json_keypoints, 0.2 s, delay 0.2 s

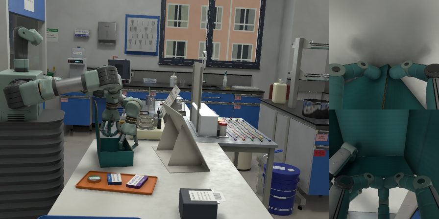R 439 21 938, -5 10 -99, -86 50 10, 0, tips 0 -8 133, 6 3 134, -7 3 134. L 517 18 861, -21 -4 -98, 98 -9 -20, 20, tips 0 18 128, 14 -7 127, -18 -7 129. Base. Camera 278 -1675 1389, 25 95 -17, 97 -25 5
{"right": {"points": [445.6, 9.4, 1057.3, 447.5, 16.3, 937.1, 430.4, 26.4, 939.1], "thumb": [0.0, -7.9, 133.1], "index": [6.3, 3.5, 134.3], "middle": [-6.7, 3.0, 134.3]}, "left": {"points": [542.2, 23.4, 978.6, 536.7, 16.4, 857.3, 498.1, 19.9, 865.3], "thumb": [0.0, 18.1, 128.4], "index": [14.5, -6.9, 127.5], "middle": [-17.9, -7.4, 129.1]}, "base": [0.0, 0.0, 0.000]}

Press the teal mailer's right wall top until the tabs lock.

{"right": {"points": [446.3, 10.6, 1047.4, 448.4, 17.5, 927.2, 431.2, 27.6, 929.1], "thumb": [0.0, -4.6, 131.0], "index": [0.5, 0.7, 130.6], "middle": [-0.8, 0.4, 130.6]}, "left": {"points": [542.2, 23.0, 978.1, 529.5, 16.8, 858.3, 505.3, 19.0, 863.4], "thumb": [0.0, 16.2, 127.5], "index": [6.5, -5.9, 124.5], "middle": [-6.5, -4.8, 121.2]}, "base": [0.0, -0.1, 0.000]}
